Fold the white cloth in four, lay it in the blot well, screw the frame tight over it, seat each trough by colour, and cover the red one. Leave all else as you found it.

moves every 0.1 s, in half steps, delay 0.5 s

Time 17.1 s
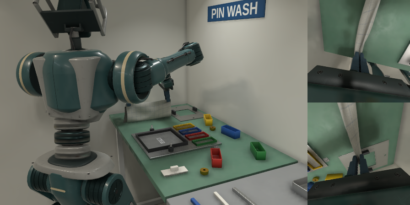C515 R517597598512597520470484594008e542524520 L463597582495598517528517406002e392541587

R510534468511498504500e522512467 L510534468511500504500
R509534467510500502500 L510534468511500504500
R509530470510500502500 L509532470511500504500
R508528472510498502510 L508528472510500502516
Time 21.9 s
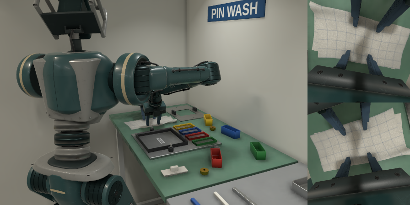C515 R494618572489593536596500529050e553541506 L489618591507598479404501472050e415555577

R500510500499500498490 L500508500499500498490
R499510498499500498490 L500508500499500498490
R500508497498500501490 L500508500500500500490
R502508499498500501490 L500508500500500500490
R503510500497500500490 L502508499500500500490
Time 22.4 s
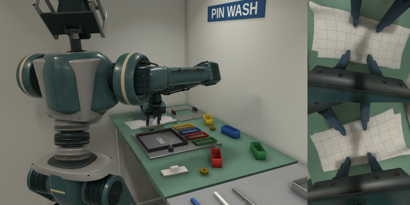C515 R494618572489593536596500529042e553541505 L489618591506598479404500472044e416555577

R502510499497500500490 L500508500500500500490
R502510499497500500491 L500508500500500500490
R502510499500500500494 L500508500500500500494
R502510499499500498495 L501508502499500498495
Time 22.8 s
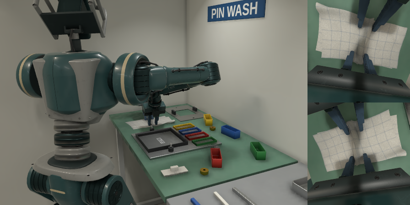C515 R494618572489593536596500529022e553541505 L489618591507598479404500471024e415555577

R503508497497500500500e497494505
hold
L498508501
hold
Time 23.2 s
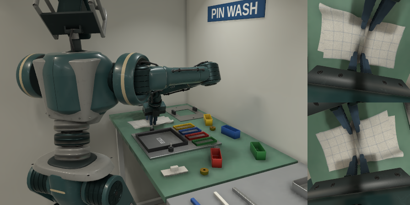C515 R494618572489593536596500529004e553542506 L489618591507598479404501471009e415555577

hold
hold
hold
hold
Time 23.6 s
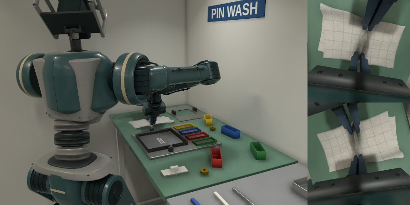C515 R494618572489593536596500529002e553540506 L489618591507597479404501471008e415555577

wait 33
R503492497 L498490501
R503472497 L498472501
R500456500 L500456503
R499450498 L498448501
R500438497 L498436501e496464511
R502426499 L500424503e498456510
R502418499 L498416501e499454508
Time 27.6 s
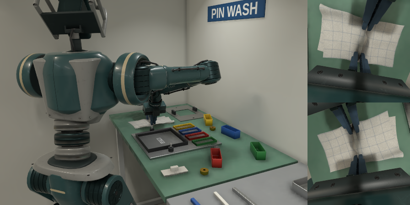C515 R494617572489593535596500529002e553540506 L489617591507597479404501471008e415555577

R499418498 L498416501
R499418498e500458490 L498416501
R502420499e496460493 L498416501
R502428499e498466491 L498426501
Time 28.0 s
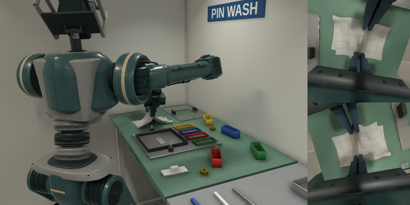C515 R494602572489593536596500529002e554533503 L489602591507597479404501471008e413547580

R502442499 L500440500
R499466498 L501466502
L500488503
R500500500
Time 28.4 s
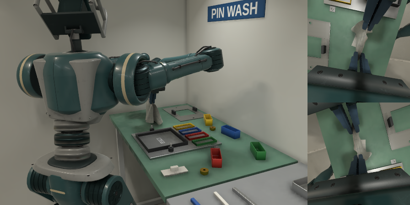C515 R494584572489593536596500529002e554524501 L489584591508597479404501471008e413537580

hold
hold
hold
hold
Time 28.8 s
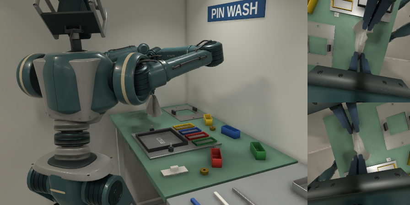C515 R494576572489593535596500529002e554521500 L489576591507597479404501471008e414533580

hold
hold
hold
hold
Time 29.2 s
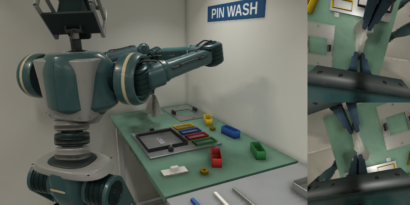C515 R494576572489593535596500529002e554521500 L489576591507597479404501471008e414533580

hold
B500500498
B500501491
B501501480
B503502469
B504502459
B504503450
B504504442
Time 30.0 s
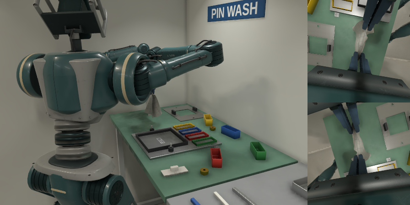C515 R494576572489593535596500529002e554521500 L489576591507597479404501471008e414533580

B505504435
B506504429
B506504425
B506505422
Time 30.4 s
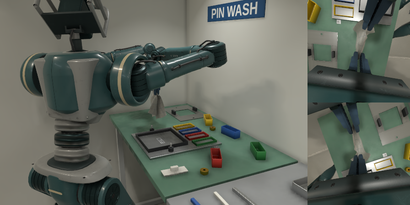C515 R503576566493593536598500518002e555521485 L501576585505597478402501482008e427533582

B506505421
B506504422
B506504424
B506504428
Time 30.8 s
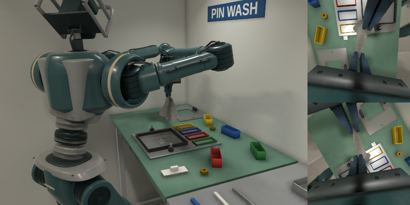C515 R517576554499593537600500501002e554521468 L517576573501597477400501499008e442533583

B505504433
L500500503 B505504440
B504503447
B503503456
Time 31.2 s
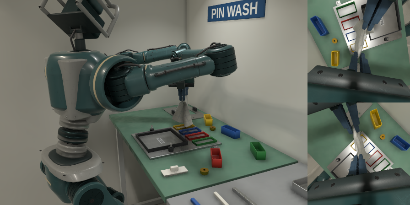C515 R533576531509593536597500474002e545521435 L539576549495597478403501526008e472533578

B502502467
B502501477
B501501488
hold
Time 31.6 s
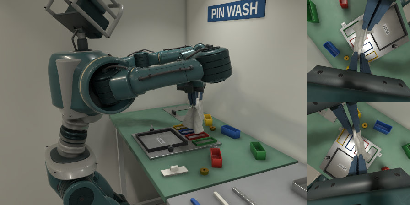C515 R541576512516593533590500456002e534521416 L550576529491597479410501544008e489533571

hold
hold
hold
R500500500 L500500500
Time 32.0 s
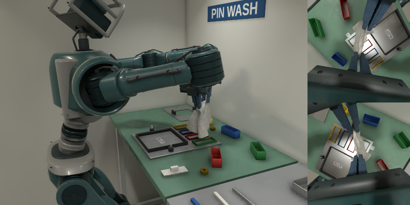C515 R543576502519593532585500448002e529521409 L554576518489597480415501552008e495533567

hold
R501502507498490501500 L493502511500488500500
R500504516497474500500 L483506524503472500500
R499508527496458501500 L473508540503456500500
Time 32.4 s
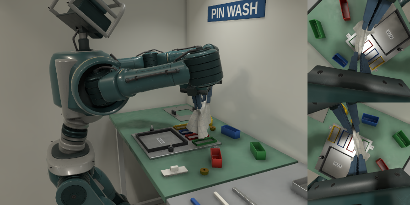C515 R543576502519593532585500448002e529521410 L553576518489597480415501552008e495533567

R498510533496450501500 L465510549502446499500
R501510536497446503500 L461510550502442499500
R501508538498444501500 L461510547500440500500e457506574
R500510541503442500500 L462512545497440500500e455504571
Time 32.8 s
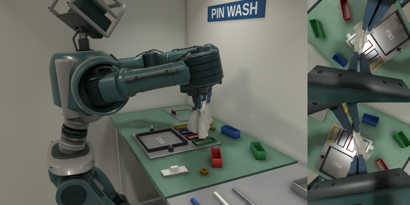C515 R543576503517593532588500453002e530521411 L552576520490598480412501547008e494534572

R499510543504444499500 L459512542496442501500
R491518533504452499500 L459522529497454503500
R479530522506462501500 L458532512498472501500
R470538504503478500500 L455538496498486501500
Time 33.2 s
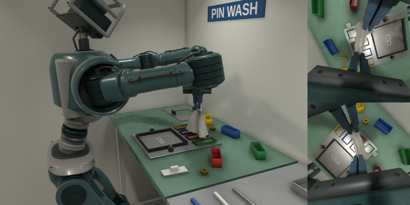C515 R543578511503594533599501489002e533525418 L545578530500598480400501508008e486537589

R461540491500492500500 L454538488
R452536483500498500500e496506480 L450536484
R448532481 L448532481
R448528481 L448530481
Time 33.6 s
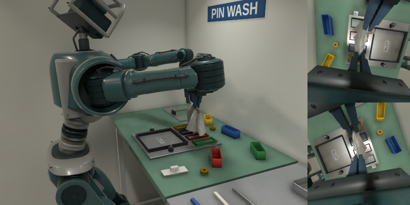C515 R542581518491593534597501524002e535528424 L537581537507597479404501473008e478538599

R447530479 L448528481
R445530480 L448528481
R447528479 L448528481e489506509
R448528481 L449528479500500500500e491508508
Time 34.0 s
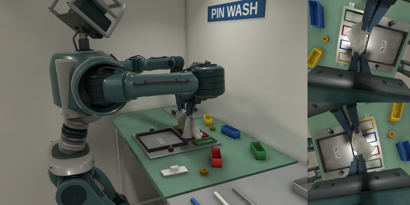C515 R532590517487593534594500534002e535532422 L526590534508597479406501467008e473544604

R449530482 L451528481
R452528483 L453530484
R458528483 L457528486
R460526486 L462526485
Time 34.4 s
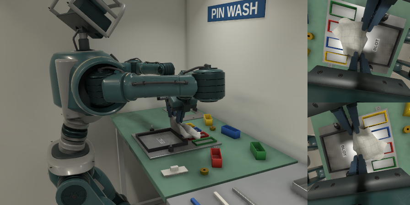C515 R520596512487593535594500534002e534535418 L514596530508597478406501467008e470546607

R460528486e500512503 L462528485
R460528486e501510502 L462528485
R462528485 L463528486
R463528486 L463528486
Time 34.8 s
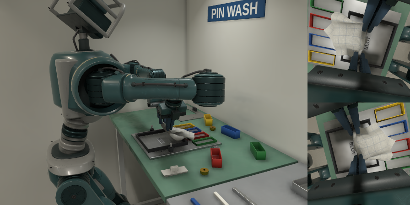C515 R509602508487593535594500534002e534538417 L504603526509597479406501467008e468550607

R466526487500500500519 L464526488500500500514
R475518492 L475518492
R489508496
hold
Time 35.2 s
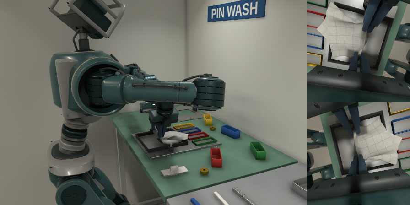C515 R501608505487593535594500534002e534541417 L495609523508597479406501466008e468555607

hold
R496494498 L496494498
R491484495 L489484496
R495466497 L493466498
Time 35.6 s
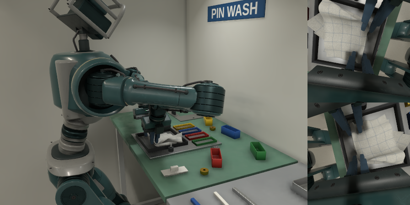C515 R494613503487593535594500534019e534544418 L489613521509597478406501466022e467558606

R507450502 L507448502e508464501
R516444507 L518444506
R523448509 L522450508
R518466506 L516468507
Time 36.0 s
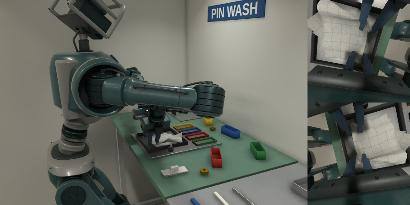C515 R494612503487593535594500534021e533544418 L488612521508597478406501466022e468557606

R508486504 L508486504
hold
hold
R522498505495498507500
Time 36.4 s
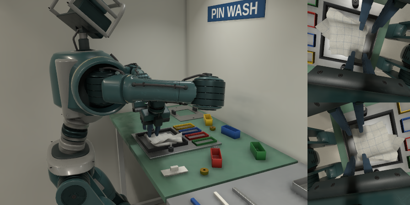C515 R496602503487593535594500534021e533536416 L490602521509597479406501466022e469550607

R549498509489496512500
R570496512483496514500 L502500499
R578498516478494518500
R572502524477494522500
